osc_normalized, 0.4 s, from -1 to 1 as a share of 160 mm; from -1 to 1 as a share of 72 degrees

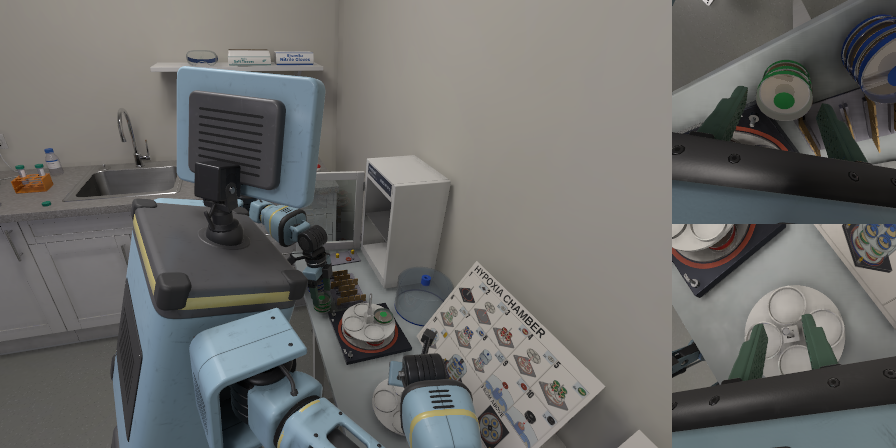R 395 -240 112, 37 45 -81, 76 -65 -2, 38. L 401 187 60, 8 -13 -99, 83 56 -1, 74. Base. Camera -72 -628 850, 47 74 -49, 85 -53 2

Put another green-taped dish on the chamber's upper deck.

[0.000, 0.000, 0.000, 0.000, 0.000, 0.000, 0.32, 0.001, 0.001, -0.060, 0.000, 0.000, 0.000, -0.35, 0.000, 0.000, 0.000]
